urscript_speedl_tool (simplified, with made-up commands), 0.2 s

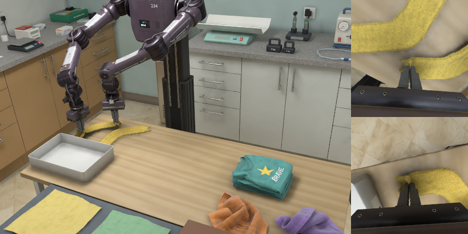R -527 948 1669, 0 100 0, 56 0 83, 3. L -362 949 1752, 0 100 0, -100 0 -2, 3. Base. Camera 985, -2 47 88, 100 5 0

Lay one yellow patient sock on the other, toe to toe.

right: speedl(in_tool([-0.028, 0.002, -0.088, 0.00, 0.00, -0.05]), a=5)
right: rq_move(247)
left: speedl(in_tool([0.004, -0.013, -0.084, 0.00, 0.01, -0.04]), a=5)
left: rq_move(247)
set_base([0.000, 0.000, 0.00])
